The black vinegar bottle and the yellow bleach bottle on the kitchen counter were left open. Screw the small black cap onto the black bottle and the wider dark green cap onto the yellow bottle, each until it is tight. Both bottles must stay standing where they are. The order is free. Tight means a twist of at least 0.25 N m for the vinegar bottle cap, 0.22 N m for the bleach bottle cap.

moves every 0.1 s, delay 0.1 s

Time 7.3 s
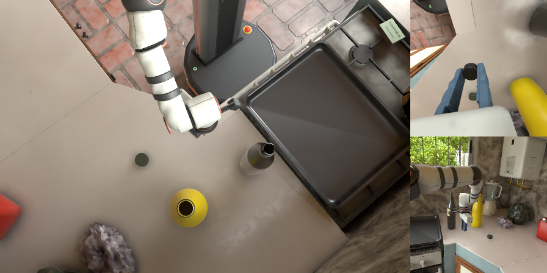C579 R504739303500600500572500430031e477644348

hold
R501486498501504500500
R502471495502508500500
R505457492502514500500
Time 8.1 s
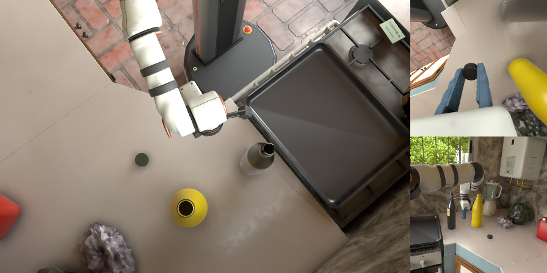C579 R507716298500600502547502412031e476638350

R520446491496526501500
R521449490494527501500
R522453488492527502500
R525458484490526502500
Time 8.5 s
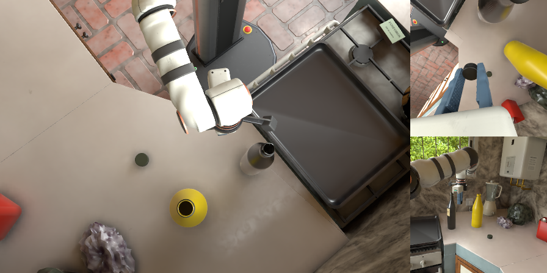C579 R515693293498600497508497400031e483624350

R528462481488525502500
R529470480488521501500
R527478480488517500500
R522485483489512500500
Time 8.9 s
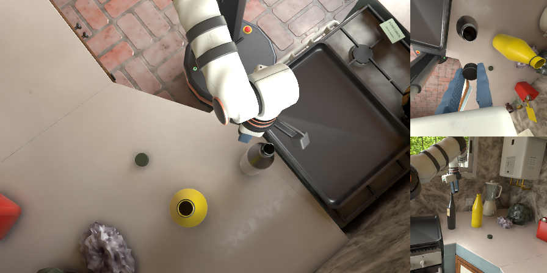C579 R526677285491598484472482406031e498613351

R516490488491507500500
R509494494
R503497499498501499500
hold
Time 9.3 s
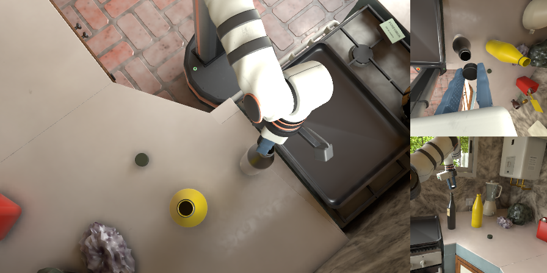C579 R534672279488596474461471413031e506610350

hold
hold
hold
R507508501500500501500
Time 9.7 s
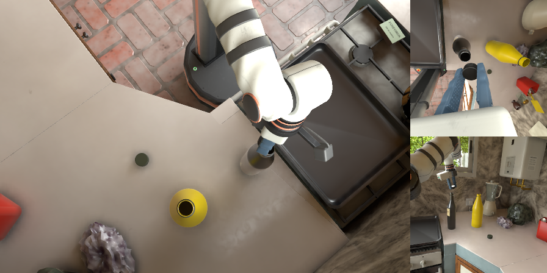C579 R534672279488596473460471413031e506610350

R512516501
R512518501
R508515501
R503510501
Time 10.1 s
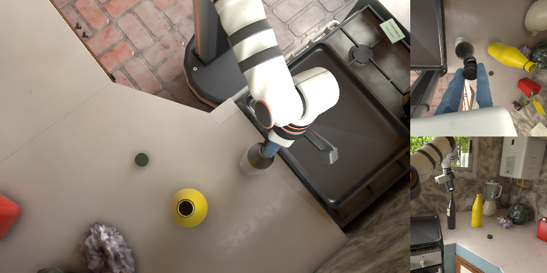C579 R538679279487596473460470413031e509612349

R500506501
R498503500
R499501499
R499500499501500500500
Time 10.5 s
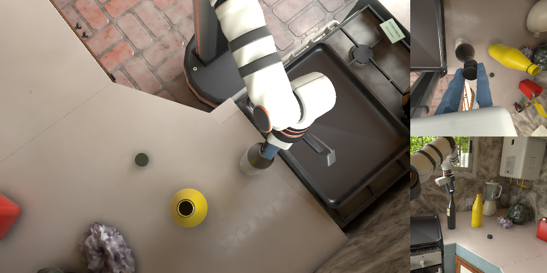C579 R538681278488596473460471413031e510613348

R499501499502500499500
R500503500508500496500
R500504501513500494500
R500503500509500495500
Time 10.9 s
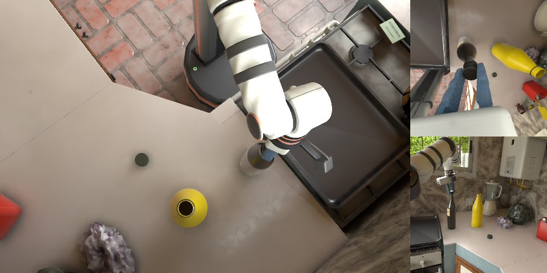C579 R537682278492598483459481411031e511616346

hold
R501499502500500500500
hold
hold
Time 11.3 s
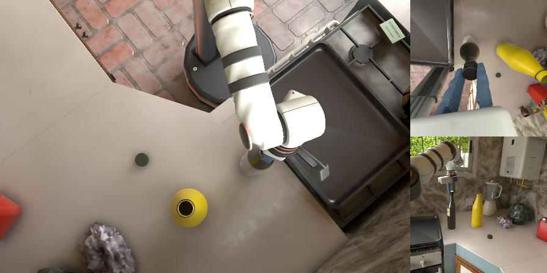C579 R538683277495599488459487410031e512619344

hold
R500500501
R499501501
hold
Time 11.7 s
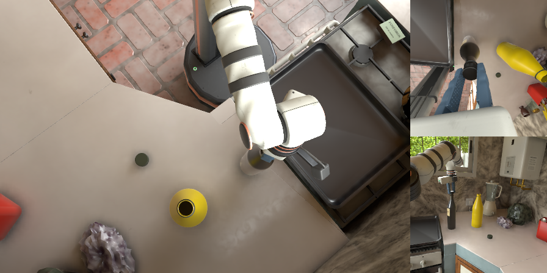C579 R537683277495599488459487410031e512619344

R499500502
hold
hold
hold
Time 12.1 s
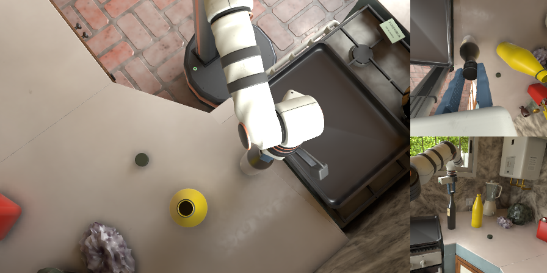C579 R537683277495599488459487410031e511619343

R501502502506500498500
R501504503511500495500
R500505501509500496500
R500505500
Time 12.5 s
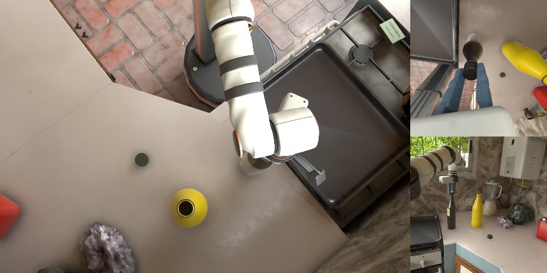C579 R537685277499600498458498409031e513623341

R500505501501502500500
R499506502500505500500
R498506501500510500500
R497506500501515501500
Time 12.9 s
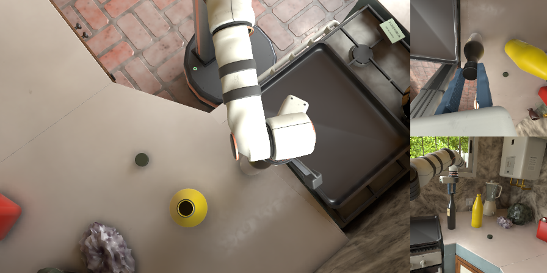C579 R537685278500600500453500412031e514626340

R497506501501524501500
R496507503500533501500
R496507504500536501500
R497507504500537501500
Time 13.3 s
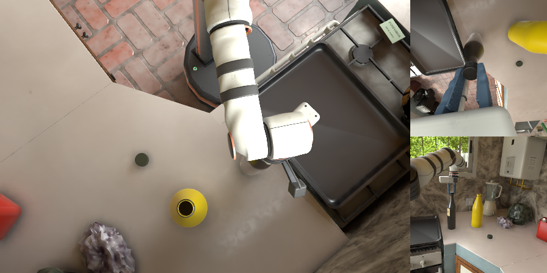C579 R536685279499600500422500437031e513626340

R497507504500537501500
R498507504500536501500
R498507504500537501500
R499506505500537501500
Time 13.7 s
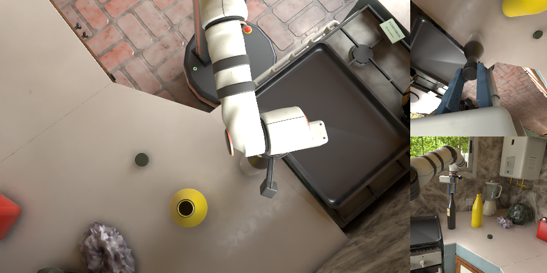C579 R535685281500600501401500488031e511624341

R500507505500536501500
R501506504501537501500
R501506504501537502500
R502507505500537502500
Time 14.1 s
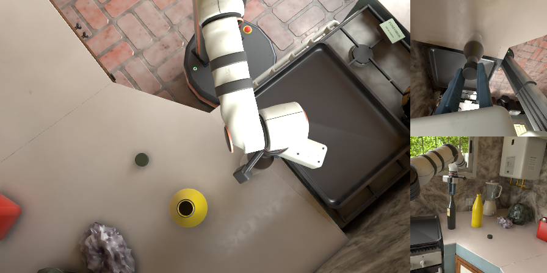C579 R535685283500600501410500543031e509622342

R503507505500537502500
R503507504501536502500
R503507503501536501500
R504507502501537501500
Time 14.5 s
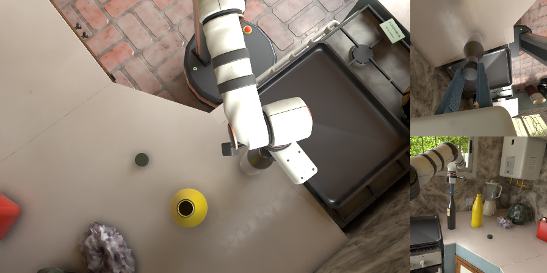C579 R537685284500600501446499584031e509621343

R504507502501537502500
R505507502501537502500
R505507501501537502500
R504507500501537502500
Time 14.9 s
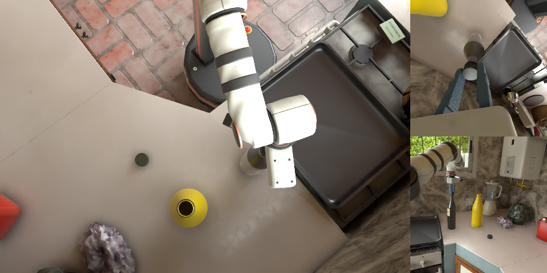C579 R539686285501600501500499600031e509620343

R504507499501536501500
R504507499501534501500
R502507500502521501500
R500507500502507501500
